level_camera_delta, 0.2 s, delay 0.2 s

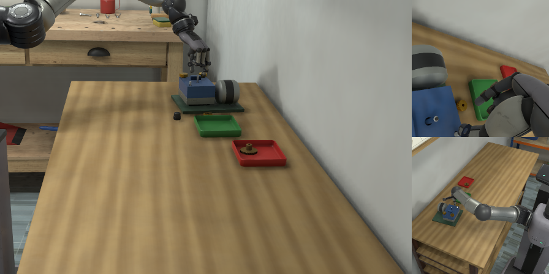R -4 429 1742, -1 100 1, 72 1 -69, 19, tips 12 17 104, 13 61 105, 6 37 62, -8 34 55. Base. Camera 549, 1 34 94, 100 -4 0

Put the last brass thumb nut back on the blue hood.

R524527450499420499499t500500500i500500500m500500500r500500500 B500500500
